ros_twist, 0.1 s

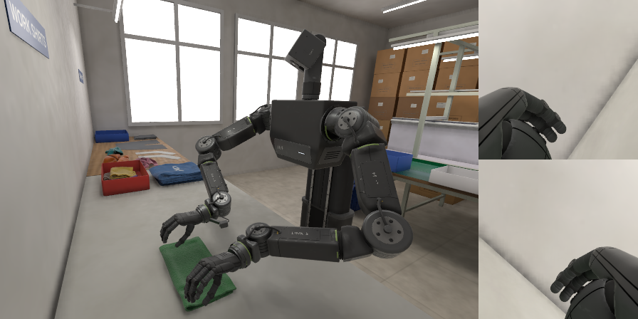R 567 -23 84, 62 4 -79, 78 6 62, 35, tips 12 16 104, 18 63 105, 3 63 105, -11 64 102, -23 65 92. L 568 218 85, 61 28 -74, -78 8 -62, 35, tips 12 -16 105, 18 -63 105, 3 -63 105, -11 -64 102, -23 -66 92. Base. Camera 710 635 514, -48 -84 -24, -87 49 3

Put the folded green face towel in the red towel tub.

right_twist: {linear: {x: 0.011, y: 0.004, z: -0.007}, angular: {x: 0.00, y: 0.00, z: 0.00}}
right_gripper: {position: 0.035}
right_thumb: {thumb_x: 0.000, thumb_y: 0.000, thumb_z: 0.000}
right_index: {index_x: 0.000, index_y: 0.000, index_z: 0.000}
right_middle: {middle_x: 0.000, middle_y: 0.000, middle_z: 0.000}
right_ring: {ring_x: 0.000, ring_y: 0.000, ring_z: 0.000}
right_little: {little_x: 0.000, little_y: 0.000, little_z: 0.000}
left_twist: {linear: {x: 0.011, y: 0.005, z: -0.008}, angular: {x: 0.00, y: 0.00, z: 0.00}}
left_gripper: {position: 0.035}
left_thumb: {thumb_x: 0.000, thumb_y: 0.000, thumb_z: 0.000}
left_index: {index_x: 0.000, index_y: 0.000, index_z: 0.000}
left_middle: {middle_x: 0.000, middle_y: 0.000, middle_z: 0.000}
left_ring: {ring_x: 0.000, ring_y: 0.000, ring_z: 0.000}
left_little: {little_x: 0.000, little_y: 0.000, little_z: 0.000}
cmd_vel: {linear: {x: 0.000, y: 0.000}, angular: {z: 0.00}}
